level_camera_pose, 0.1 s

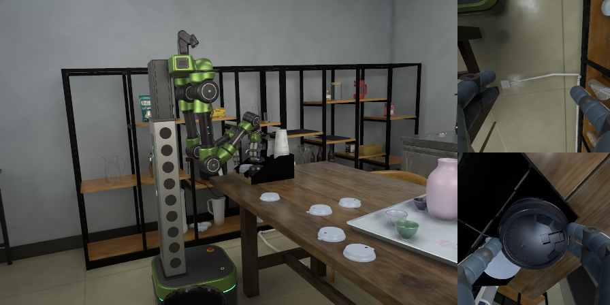R 145 369 1966, 0 100 -1, -37 -1 -93, 76, tips 0 -47 146, 12 46 147, -12 47 147. L 26 492 2467, 0 100 0, -15 0 99, 88, tips 0 53 146, 12 -52 147, -12 -52 147. Base. Camera 1276, -1 17 99, 100 5 0
R536592742500600499463499407076t500500500i500500500m500500500 L507623867500600500485500599088t500500500i500500500m500500500 B500500500

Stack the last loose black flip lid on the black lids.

R536598742500600500463500407061t500509500i500492500m500491500 L507623867500600500485500599089
